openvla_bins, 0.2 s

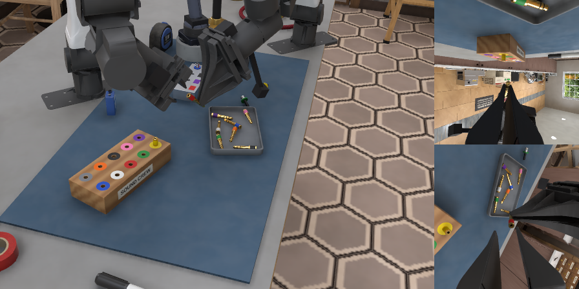R -71 -93 863, 62 43 66, 58 -81 -2, 26. L -24 -82 902, -74 65 -18, 53 40 -75, 5. Camera 583, 4 -80 -60

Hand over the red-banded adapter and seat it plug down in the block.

133 127 133 130 127 127 90 128 128 128 128 128 128 0
